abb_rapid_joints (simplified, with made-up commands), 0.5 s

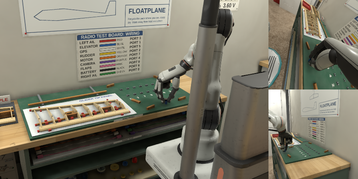R joints 34 -3 129 21 78 -140, 423 -77 48, 2 2 -100, 47 88 3, 8, tips 21 51 176, 33 81 179, 9 81 178, -14 58 85, -30 57 76. Torso joints 427. Camera -654 720 669, 80 -45 -40, -47 -88 4
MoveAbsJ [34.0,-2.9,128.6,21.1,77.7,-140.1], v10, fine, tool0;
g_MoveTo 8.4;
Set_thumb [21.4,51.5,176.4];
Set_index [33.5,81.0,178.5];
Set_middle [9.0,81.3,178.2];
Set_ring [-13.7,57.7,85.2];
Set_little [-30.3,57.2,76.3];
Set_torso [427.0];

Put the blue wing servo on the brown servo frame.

MoveAbsJ [34.1,-3.3,128.2,20.5,78.6,-139.9], v20, fine, tool0;
g_MoveTo 0.0;
Set_thumb [21.6,57.0,175.2];
Set_index [32.8,77.6,177.5];
Set_middle [8.8,79.3,177.0];
Set_ring [-14.2,58.5,84.7];
Set_little [-30.0,57.2,75.9];
